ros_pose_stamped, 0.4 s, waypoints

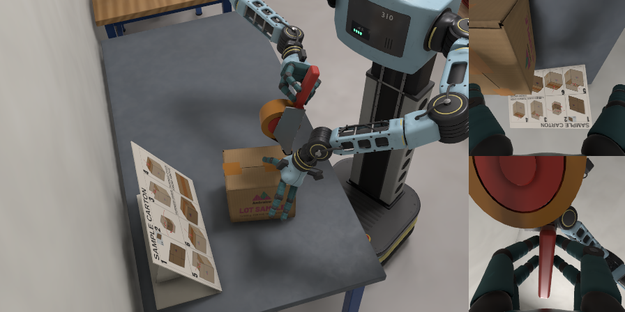R 440 -1 1230, 66 75 -1, -69 61 -40, 15, tips 18 -15 130, 19 17 130, -19 14 130, -19 -17 130. L 604 34 1006, 43 -39 -81, 67 74 0, 112, tips 19 94 113, 19 -95 113, -19 -94 113, -19 91 115. Base. Camera 1220 618 2192, -41 -49 -77, -70 71 -7
right_pose: {position: {x: 0.4400, y: -0.0007, z: 1.2298}, orientation: {x: -0.416, y: 0.574, z: 0.152, w: 0.689}}
right_gripper: {position: 0.0152}
right_thumb: {thumb_x: 0.0177, thumb_y: -0.0148, thumb_z: 0.1299}
right_index: {index_x: 0.0186, index_y: 0.0166, index_z: 0.1299}
right_middle: {middle_x: -0.0186, middle_y: 0.0142, middle_z: 0.1301}
right_ring: {ring_x: -0.0186, ring_y: -0.0171, ring_z: 0.1303}
left_pose: {position: {x: 0.6041, y: 0.0344, z: 1.0057}, orientation: {x: 0.340, y: 0.889, z: -0.111, w: 0.287}}
left_gripper: {position: 0.1117}
left_thumb: {thumb_x: 0.0185, thumb_y: 0.0942, thumb_z: 0.1131}
left_index: {index_x: 0.0186, index_y: -0.0945, index_z: 0.1127}
left_middle: {middle_x: -0.0186, middle_y: -0.0936, middle_z: 0.1135}
left_ring: {ring_x: -0.0186, ring_y: 0.0913, ring_z: 0.1152}
base: {forward: 0.0000, left: 0.0000, turn_left: 0.000}

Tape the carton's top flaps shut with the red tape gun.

right_pose: {position: {x: 0.5197, y: -0.1008, z: 1.2778}, orientation: {x: -0.323, y: 0.631, z: 0.229, w: 0.667}}
right_gripper: {position: 0.0002}
right_thumb: {thumb_x: 0.0174, thumb_y: 0.0052, thumb_z: 0.1199}
right_index: {index_x: 0.0216, index_y: -0.0235, index_z: 0.1019}
right_middle: {middle_x: -0.0146, middle_y: -0.0188, middle_z: 0.1101}
right_ring: {ring_x: -0.0156, ring_y: 0.0219, ring_z: 0.1043}
left_pose: {position: {x: 0.5247, y: 0.0243, z: 1.0117}, orientation: {x: 0.401, y: 0.873, z: -0.090, w: 0.264}}
left_index: {index_x: 0.0186, index_y: -0.0945, index_z: 0.1128}
left_middle: {middle_x: -0.0186, middle_y: -0.0944, middle_z: 0.1127}
left_ring: {ring_x: -0.0186, ring_y: 0.0940, ring_z: 0.1127}
base: {forward: 0.0000, left: -0.0001, turn_left: 0.000}
